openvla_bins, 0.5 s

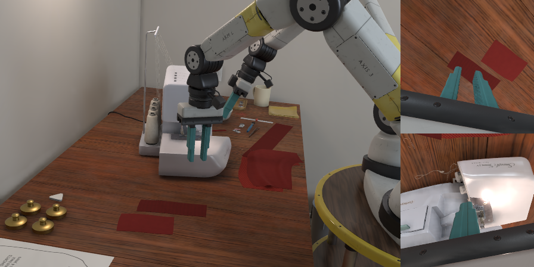R 86 -70 1666, -48 82 30, 1 35 -94, 0. L -8 60 1256, -7 94 34, -94 5 -33, 24. Camera 682, 7 -94 -35

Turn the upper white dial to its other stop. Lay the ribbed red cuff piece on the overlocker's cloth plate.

127 128 128 128 128 128 1 150 155 166 124 195 153 56
